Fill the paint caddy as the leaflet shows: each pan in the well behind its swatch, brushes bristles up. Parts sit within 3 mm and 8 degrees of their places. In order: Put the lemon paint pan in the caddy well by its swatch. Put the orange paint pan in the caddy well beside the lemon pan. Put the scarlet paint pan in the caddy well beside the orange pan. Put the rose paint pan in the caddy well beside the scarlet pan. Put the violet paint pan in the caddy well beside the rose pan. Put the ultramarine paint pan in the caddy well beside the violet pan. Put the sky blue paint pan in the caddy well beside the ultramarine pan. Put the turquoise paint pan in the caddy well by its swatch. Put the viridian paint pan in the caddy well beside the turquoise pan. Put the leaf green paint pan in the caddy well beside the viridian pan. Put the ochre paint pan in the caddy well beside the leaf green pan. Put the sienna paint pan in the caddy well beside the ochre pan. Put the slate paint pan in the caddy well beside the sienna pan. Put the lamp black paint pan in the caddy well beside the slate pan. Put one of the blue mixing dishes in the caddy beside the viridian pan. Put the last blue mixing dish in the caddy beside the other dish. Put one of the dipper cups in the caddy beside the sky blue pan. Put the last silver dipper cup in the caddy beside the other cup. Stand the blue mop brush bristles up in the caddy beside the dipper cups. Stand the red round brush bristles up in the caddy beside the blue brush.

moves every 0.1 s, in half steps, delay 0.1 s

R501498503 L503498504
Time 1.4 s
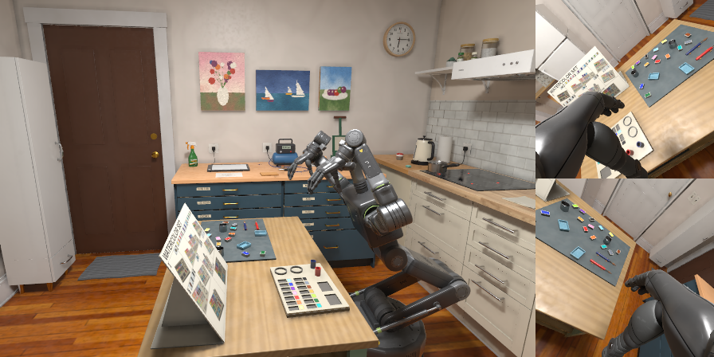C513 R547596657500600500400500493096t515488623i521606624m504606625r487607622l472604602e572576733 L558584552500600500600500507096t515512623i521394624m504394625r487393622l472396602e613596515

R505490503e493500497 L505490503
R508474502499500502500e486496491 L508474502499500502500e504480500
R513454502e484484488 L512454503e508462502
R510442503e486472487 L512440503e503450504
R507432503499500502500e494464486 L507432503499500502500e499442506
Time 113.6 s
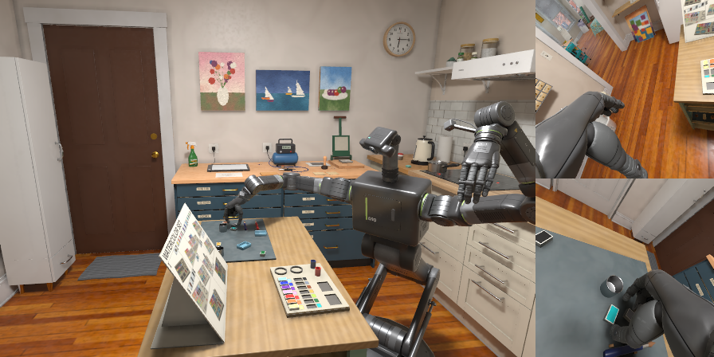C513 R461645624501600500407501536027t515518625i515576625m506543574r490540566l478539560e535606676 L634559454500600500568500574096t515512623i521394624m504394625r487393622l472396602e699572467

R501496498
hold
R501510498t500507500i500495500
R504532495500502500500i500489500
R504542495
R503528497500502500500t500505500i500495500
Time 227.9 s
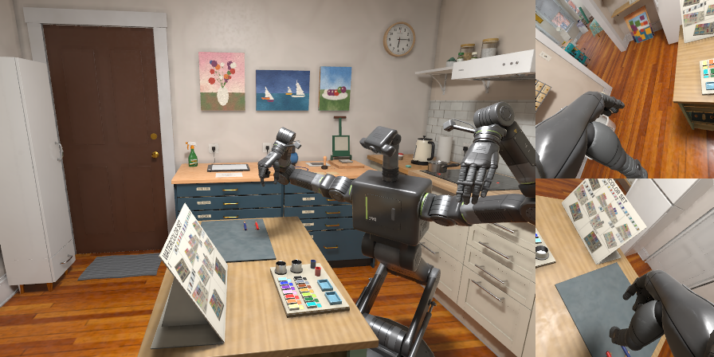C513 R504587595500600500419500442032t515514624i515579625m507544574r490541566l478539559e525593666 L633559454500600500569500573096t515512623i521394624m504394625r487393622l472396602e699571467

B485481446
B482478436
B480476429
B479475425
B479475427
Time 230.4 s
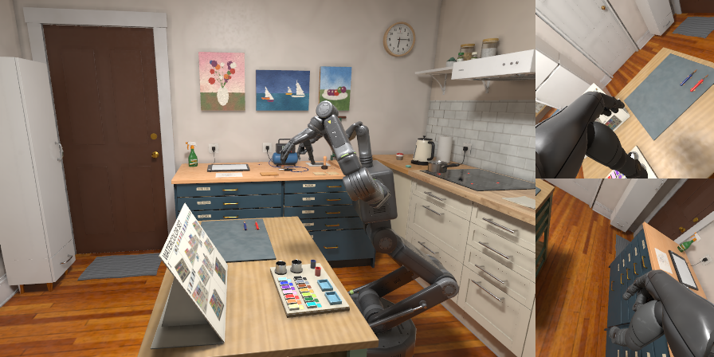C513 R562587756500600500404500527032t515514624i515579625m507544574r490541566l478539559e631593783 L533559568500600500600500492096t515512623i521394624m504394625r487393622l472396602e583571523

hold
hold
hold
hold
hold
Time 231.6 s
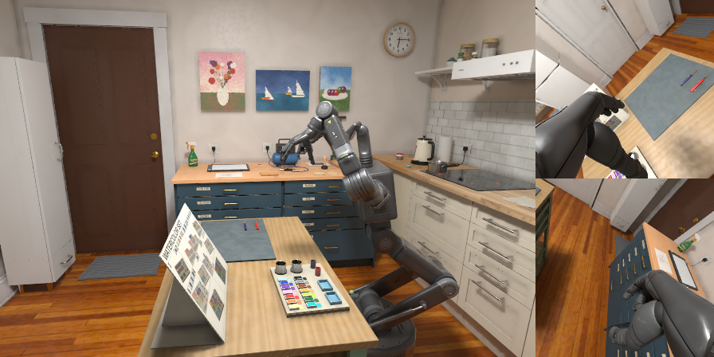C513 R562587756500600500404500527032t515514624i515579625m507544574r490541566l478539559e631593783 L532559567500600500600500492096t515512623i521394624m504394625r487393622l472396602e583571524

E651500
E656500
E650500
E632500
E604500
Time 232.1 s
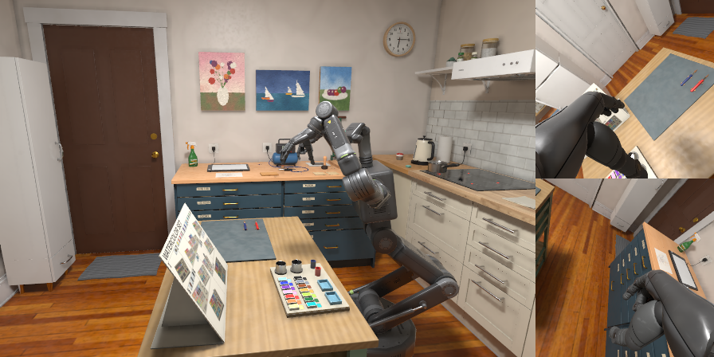C513 R562587756500600500404500527032t515514624i515579625m507544574r490541566l478539559e631593783 L532559567500600500600500492096t515512623i521394624m504394625r487393622l472396602e583571523

E569500
hold
hold
hold
hold
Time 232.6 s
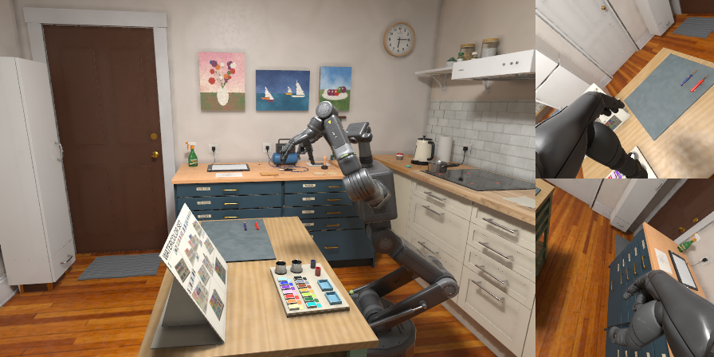C513 R562587755500600500404500527032t515514624i515579625m507544574r490541566l478539559e631593783 L532559567500600500600500492096t515512623i521394624m504394625r487393622l472396602e583571523

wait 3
Lm500502500
Li498500500m500519499r500511501l500502501
Li496500500m500544485r500542494l502524507
Li495500500m501555462r502564467l506554496
Lm502542456r503552448l507561468
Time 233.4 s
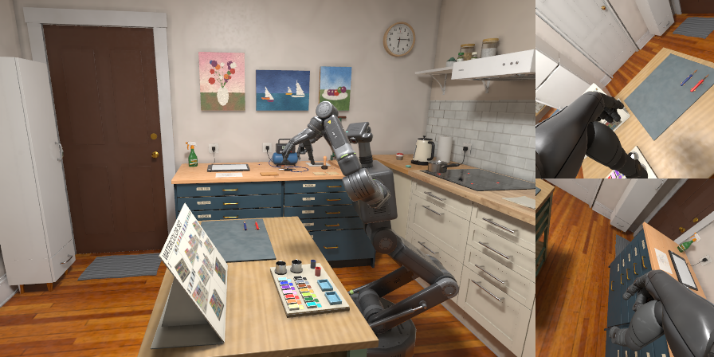C513 R562587755500600500404500527032t515514624i515579625m507544574r490541566l478539559e631593783 L532559567500600500600500492086t515512623i518395624m504427618r487422620l473410608e583571523

Li498500500m502518468r502524456l504538454
Lm501504487l502512463
Lm500501494r500500495l500500483
Li500501500m500500496r500499495l501500494
L491496511497500500500t500494501i500506501e496488507
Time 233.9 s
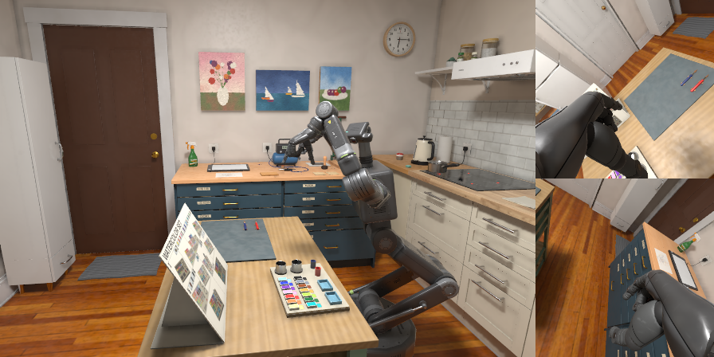C513 R562587755500600500404500527032t515514624i515579625m507544574r490541566l478539559e631593783 L532559567500600500600500492072t515512623i516395624m506456577r490461570l478461561e583571523

L474494530493498499500t500489501i500511501e492470519
L453494557487496500500t500488501i500515498e484446537
L434496580482492500500t500489499i499514492e475430557
L423498592476492500500t500489494i500513485e458430577
L418500598476492500500t500487485i501511485e446436593
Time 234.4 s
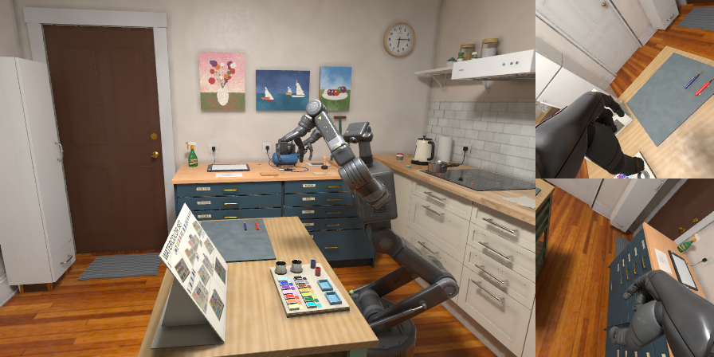C513 R562587755500600500404500527032t515514624i515579625m507544574r490541566l478539559e631593783 L521558580501599489600498496044t515495623i515417617m506456575r490460566l479461559e578559534

L418500598476492500500t500489484i501510491e451438603
L417500597477490502500t500492488i501510497e452444614
L418502596477492502500t501490495i500506500e450456623
L418508596477492502500t502490498i501505500e448472632
L421522593476492500500t500499499i500501499
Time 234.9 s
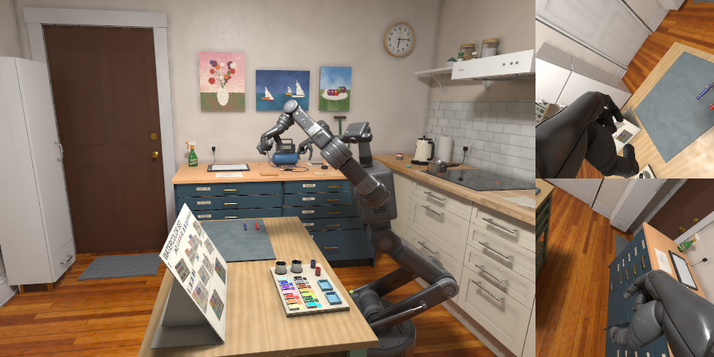C513 R562587756500600500404500527032t515514624i515579625m507544574r490541566l478539559e631593783 L503558600503596472600498503022t516480607i517430608m506456575r490460566l479461559e568549555

L424538588477492502500t500499499i501504498m500500498r500500498l500499499
L431558580480494502500i500502500m500500499r501500500l500499500
L436576572483494501500r500500501l500500501
L445590561484494500500t501496501m500500501r500500501
L454602553486496501500t500498500i500502499l500501500e467544566
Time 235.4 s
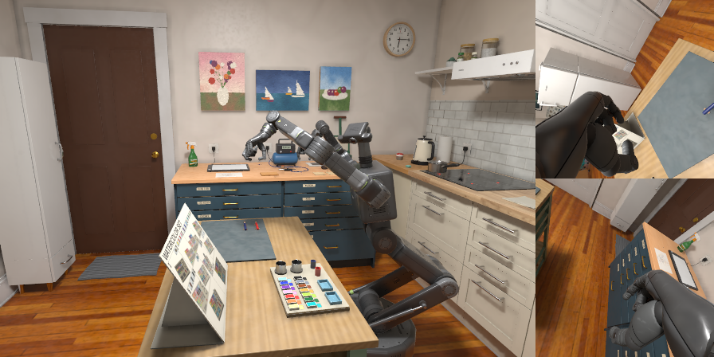C513 R562587756500600500404500527032t515514624i515579625m507544574r490541566l478539559e631593783 L486570620505590456600498509018t516477606i517432608m506456574r490460566l479461560e557550583

L464608543489498501500t501495499i501506498m500500498r500500497l500500498e470546548
L470612535490498502500t500501500i500501500m500500501r500500499l501500500e470552535
L475616529493498502500t500498500i500502500m500500499l501500500e471554528
L479618524494498500500t500500501i499497501m500500501r500500501l500500501e474556525
Re500500500 L484620518497498500500r500500501e472562518
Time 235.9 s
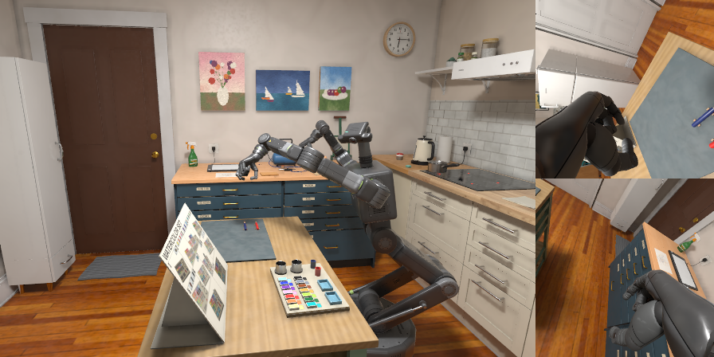C513 R562587756500600500404500527032t515514624i515579625m507544574r490541566l478539559e631593783 L477597629506586449599500512013t517474606i518435607m506456573r490460565l479461559e549562595

L487622515497498500500m500500501
L491622511i500499500
L492624509497500500500
L495620506
L497616503e487556512
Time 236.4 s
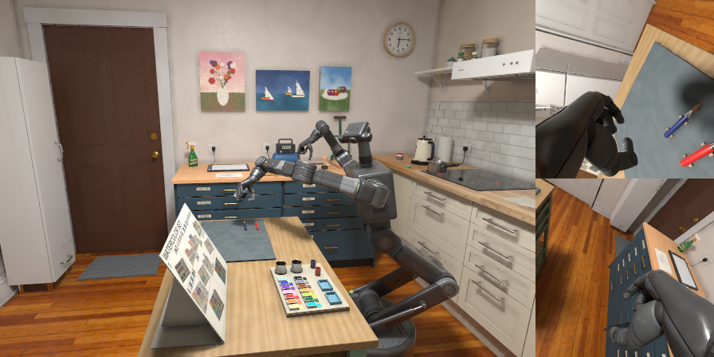C513 R562587756500600500404500527032t515514624i515579625m507544574r490541566l478539559e631593783 L474626633507584446599500513014t517473607i517433608m506456574r490460566l478461560e543577598

L499610502499500502500
L500606500
L501578498
L501540498
hold
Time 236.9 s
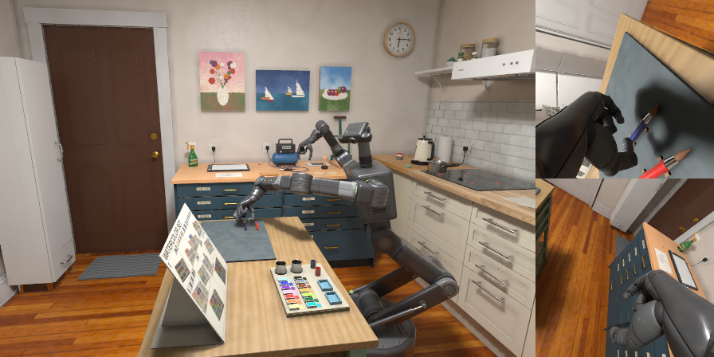C513 R562587756500600500404500527032t515514624i515579625m507544574r490541566l478539559e631593783 L474650633507584445599500513014t517473607i517433608m506456574r490460566l478461560e541590600

hold
hold
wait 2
L503496497
hold
hold
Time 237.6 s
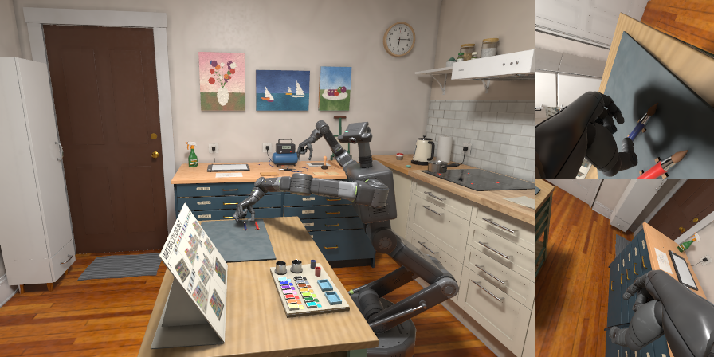C513 R562587756500600500404500527032t515514624i515579625m507544574r490541566l478539559e631593783 L474650633507584446599500513014t517473607i517433608m506456574r490460566l478461560e541591600

hold
L504522495501498498500t500496500i500503500
L504542495t500495500i500505500
L505542497503498500500
L501518498i501505500
Li501505500
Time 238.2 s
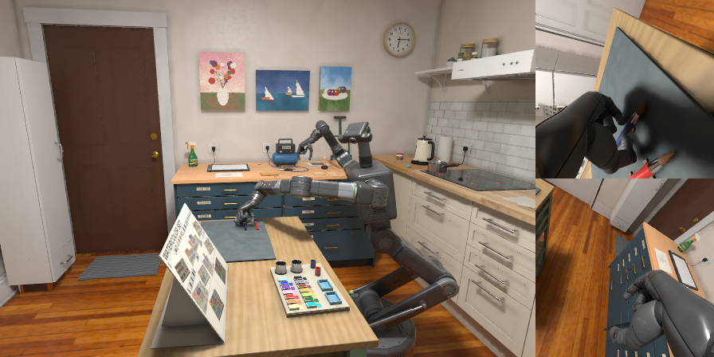C513 R562587756500600500404500527032t515514624i515579625m507544574r490541566l478539559e631593783 L474656633508584446599499514008t517469607i518437608m506456574r490460566l478461560e540594600

L504502498500500500500t500499500
L504502498t500498500i500505500
Lt500497500
Lt500496500
hold
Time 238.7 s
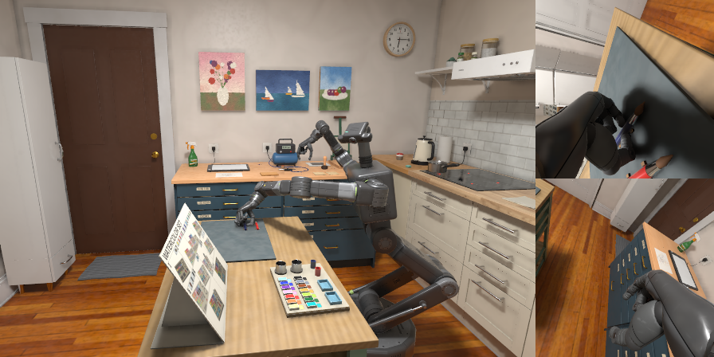C513 R562587756500600500404500527032t515514624i515579625m507544574r490541566l478539559e631593783 L474656633507584447599500514003t517467607i518441608m506456574r490460566l478461560e540595600

Lt500501499i500501499
Lt501499498i501504498m500500499r500500499l501500499
Lt501496497i501507497m500500497r500500497l501500497
L504500501t501494497i501508497
L504494501m500500497r500500497l501500497
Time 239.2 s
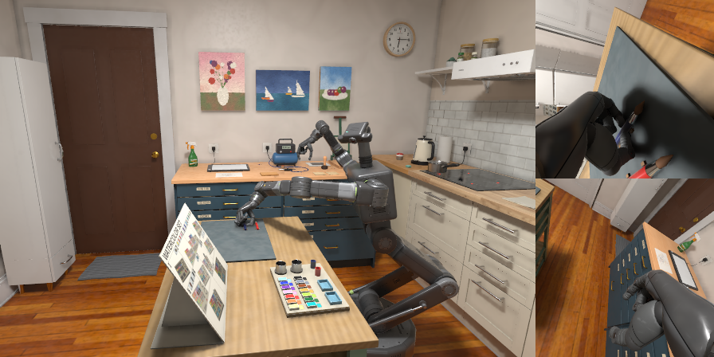C513 R562587756500600500404500527032t515514624i515579625m507544574r490541566l478539559e631593783 L474656633508584447599500514001t517465606i518442607m506456573r490460565l479461559e540595600

L506486500t501494497m500500497r500500497l501500497
L507458492t501493497i502508497m500500497r500500497
L511430484506500500500t501495498i501505498m500500497r500500497l500500498e502452470
L525410461516502500500t500498499i501503499m500500497r500500497l500499498e504432425
L541408440524504500500i500503498m500500497r500499498e512430381
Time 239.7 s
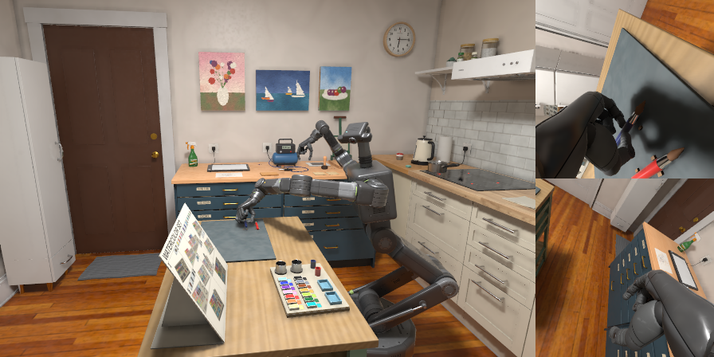C513 R562587756500600500404500527032t515514624i515579625m507544574r490541566l478539559e631593783 L475650632508585447599500514001t518465606i519443608m506456568r490460560l479461554e541591597

L554420415534504500500t500497498e525442342
L563438402540506500500t500496498i500504498m500499498r499499499l500499499
L568458393544506498500t501495497i501505497m500499498r499499498
L571472392544506498500t500494497i501506497l500499499
L571482392544506498500r500499499l500499499
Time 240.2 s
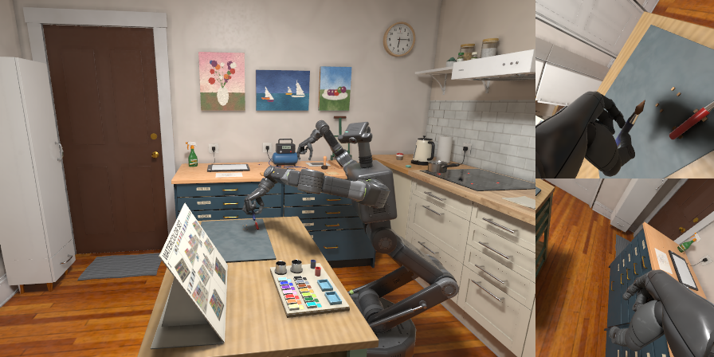C513 R562587755500600500404500527032t515514624i515579625m507544574r490541566l478539559e631593783 L487634615505595471600497509002t518465606i518443608m506455564r490459558l479459552e548579561

L571490392544506498500t500493497i501507496m500500499r500499499e606530343
L571496392544506498500
L571498392544506498500t501492497i502508496r500499499
L570500391544506498500r500499499
L568500393545506499500
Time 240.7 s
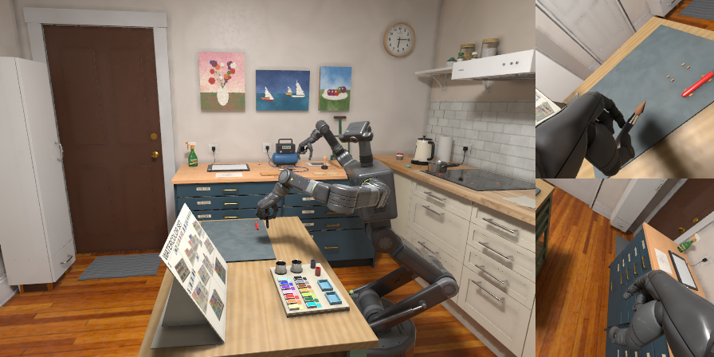C513 R562587756500600500404500527032t515514624i515579625m507544574r490541566l478539559e632592783 L503632591505600506600495503001t517465606i518443608m506455563r490458556l478458551e573587525

L568500393545506499500
L570500394544506498500
L570500394543506500500e643544465
L568502393543506500500e633540480
L567502394544506501500e621536491
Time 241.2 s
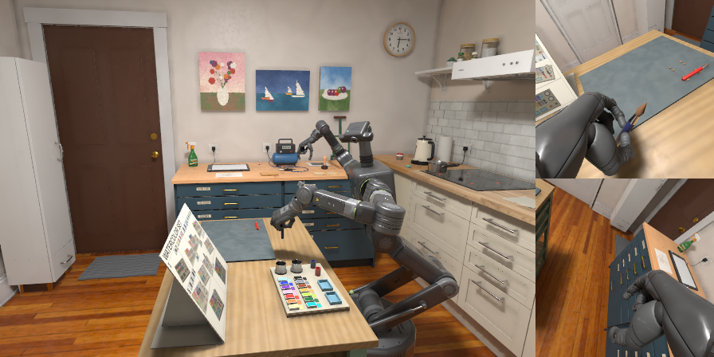C513 R562587755500600500404500527032t515514624i515579625m507544574r490541566l478539559e632592783 L519632567507591540600494496001t517465606i520443608m506455563r490457556l478458551e609598509

L566500396545508499500e600530497
L567502397544508498500e581530504
L569504398544508498500
L565504403541508498500
L558504410538506501500
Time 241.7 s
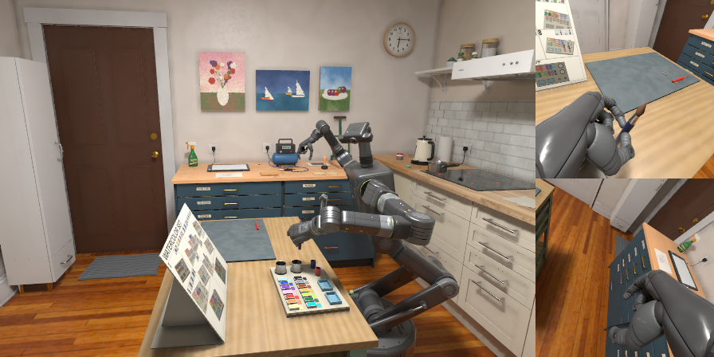C513 R562587755500600500404500527032t515514624i515579625m507544574r490541566l478539559e631593783 L536632544510572569599497489001t517465606i520443608m506455563r490457556l478458551e632606509

L546504431531506500500
L532506454521504500500
L515504476
Lt501495498i500506497
Lt501497499i499504498
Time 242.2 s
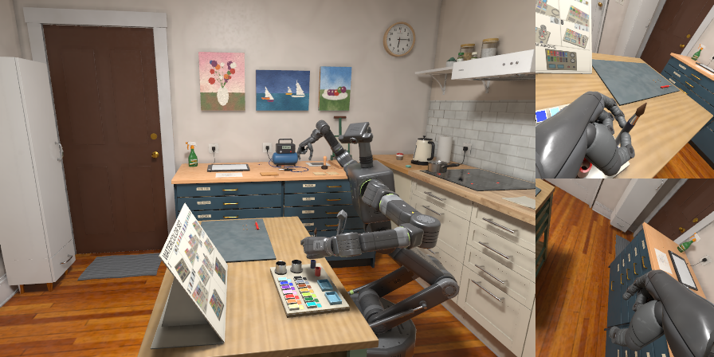C513 R562587755500600500404500527032t515514624i515579625m507544574r490541566l478539559e631593783 L546633529512555583599501485001t517465606i520443608m506455563r490457556l478458551e636609509

Lm500500501r500500501l500500501
Lm500500502r500500502
Lr500501502
L500500503
L499500504m500500501l501501501
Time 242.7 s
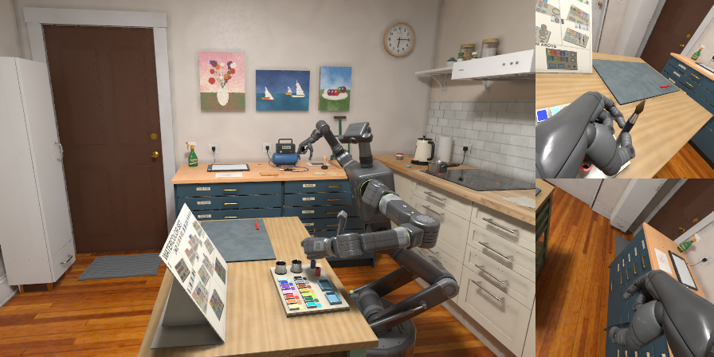C513 R562587755500600500404500527032t515514624i515579625m507544574r490541566l478539559e631593783 L546633529512555583599500485001t518465607i518443608m506455564r490458558l478458552e636608509

hold
L497500503
hold
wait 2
L497502500505500504500
L497504500508500507500
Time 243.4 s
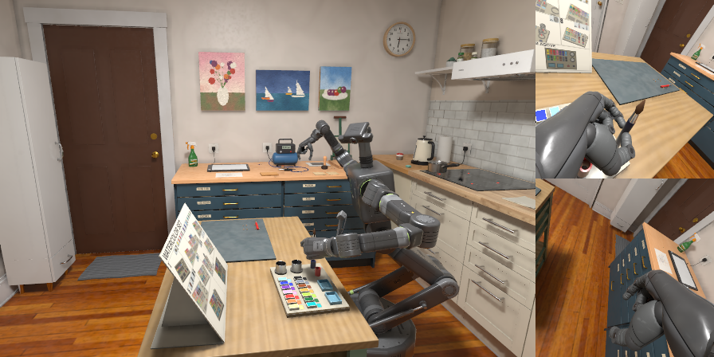C513 R562587755500600500404500527032t515514624i515579625m507544574r490541566l478539559e631593783 L546633529512555583599500485001t518465607i518443608m506455565r490458558l479459553e636608509

L497508500
L499510502503500503500
L499512502
L499510502
L499508502
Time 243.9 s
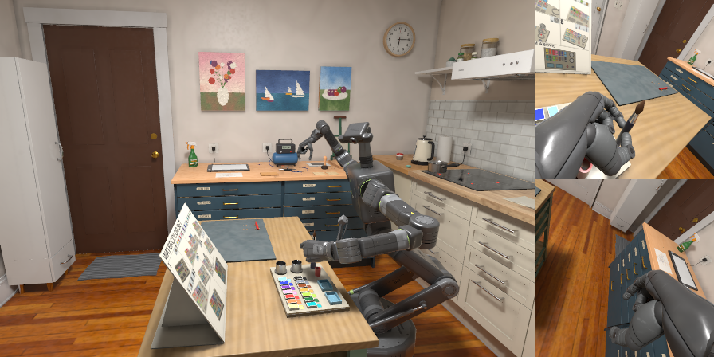C513 R562587755500600500404500527032t515514624i515579625m507544574r490541566l478539559e631593783 L545636529511552585599504485001t518465607i518443608m506455565r490458558l479459553e636609509

L500506500
L500504500
hold
hold
hold
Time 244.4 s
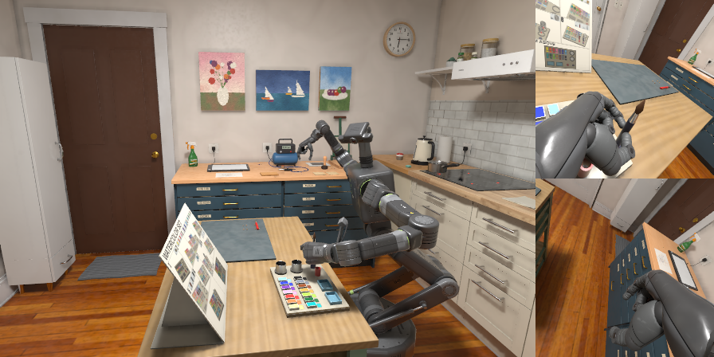C513 R562587755500600500404500527032t515514624i515579625m507544574r490541566l478539559e631593783 L545637529511552585599504485001t518465607i518443608m506455565r490458558l479459553e636609509

L499510502
L499522502
L499528502
L500524500
L500514500
hold
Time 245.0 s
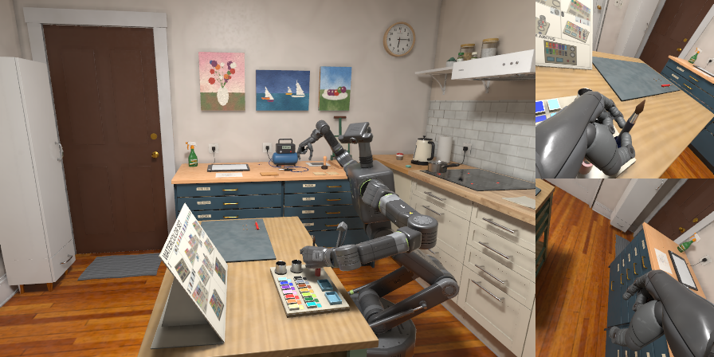C513 R562587755500600500404500527032t515514624i515579625m507544574r490541566l478539559e631593783 L545642529511552585599504485001t518465607i518443608m506455565r490458558l479459553e635609509

hold
hold
Lt500499500i501502499
Lt499500500i500501500
Lt500501500i500499500
Lt500502500i499498500
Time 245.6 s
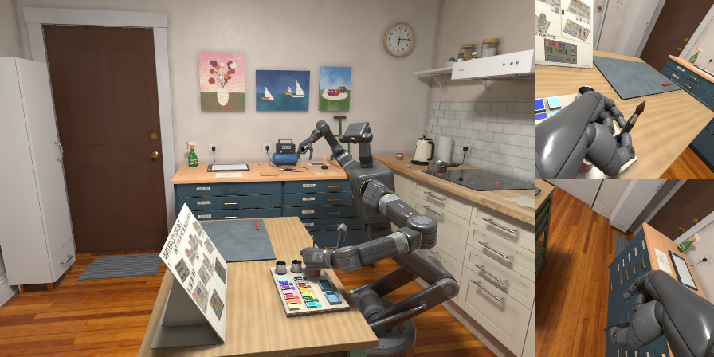C513 R562587755500600500404500527032t515514624i515579625m507544574r490541566l478539559e631593783 L545642529511552585599504485002t517466607i518443609m506455565r490458558l479459553e635609509

Lt501503501i500497500
Lt500503500i499497500
Lt500507501i499492499m500501503r500500502l500500502
Lt499505500m500501505r500500504l500500503
Lt499503499m500500506l500501503
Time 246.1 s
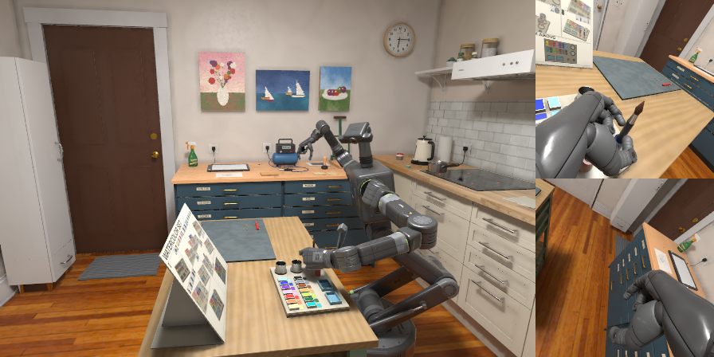C513 R562587755500600500404500527032t515514624i515579625m507544574r490541566l478539559e631593783 L545642529511552585599504485011t518472608i518436608m506456567r490458559l479459554e635609509

Lm500500505r500500503l500500503
L498496496t500500499m500500504l500500502
L497494485r500500502l500500502
L495482469r500500502
L494468455
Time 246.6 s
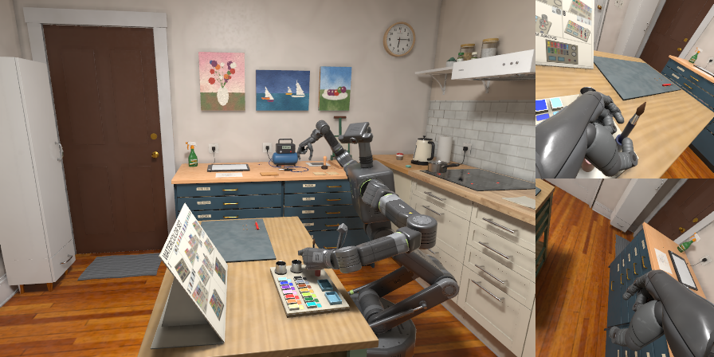C513 R562587755500600500404500527032t515514624i515579625m507544574r490541566l478539559e631593783 L545642527511552585599504485014t517473606i517433608m506456574r490458564l478460558e635609509

L494450458r500501501l501501501e483498498
L495434475r500501501e489500498
L493416502497500500500e500500500
L488402526490498499500r500501501e501496498
L476412556480498499500
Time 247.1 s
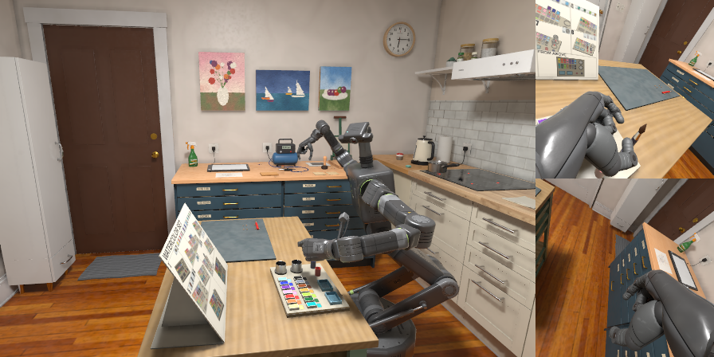C513 R562587755500600500404500527032t515514624i515579625m507544574r490541566l478539559e631593783 L543628522510553584599504485014t517473606i517433608m506456574r490459565l479461559e632608509

L462444584469496500500
L451474606460494500500
L446490615456492499500
L446494615456492499500
L446494615456492499500
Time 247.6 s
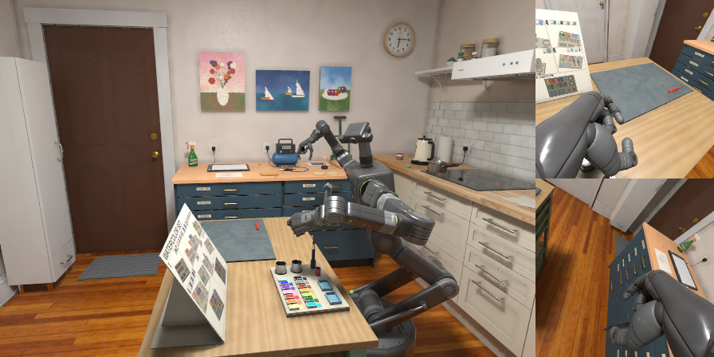C513 R562587755500600500404500527032t515514624i515579625m507544574r490541566l478539559e631593783 L534619542508574566599499489014t517473606i517433608m506456574r490460566l479461559e629605508

L448494613456492502500
L448494616456494502500
L448496613457494500500
L446496615456492499500e366456525
L446496615456492499500e357444541
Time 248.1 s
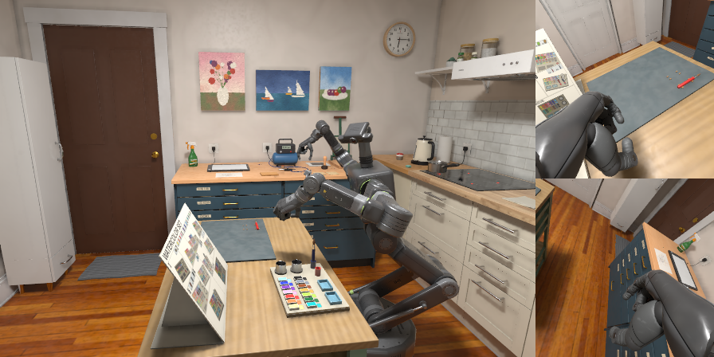C513 R562587755500600500404500527032t515514624i515579625m507544574r490541566l478539559e631593783 L521619568505593536600496495014t517473606i517433608m506456574r490460566l479461559e610598508

L448496616455492501500e351434560
L449498615455492501500
L448498616455492501500
Re498500499 L445498616455492501500e360438623
L448500616456492499500e373440639
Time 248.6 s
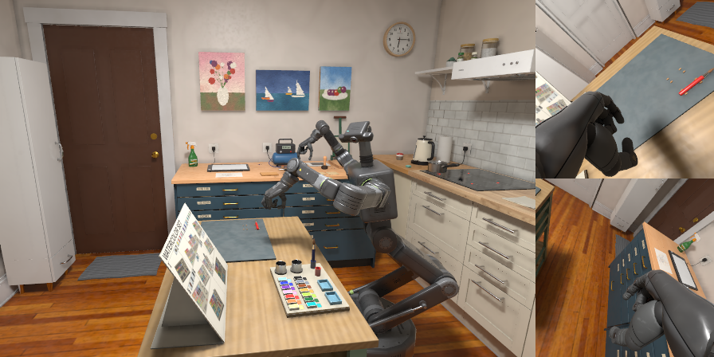C513 R562587756500600500404500527032t515514624i515579625m507544574r490541566l478539559e632592783 L509619594505600501600495503014t517473606i517433608m506456574r490460566l479461559e575584524

L448502616455494501500e390446656
L449506615457494500500e408458666
L451514613456494502500e423470673
L451528613456492502500e438488686
L454550606459494502500
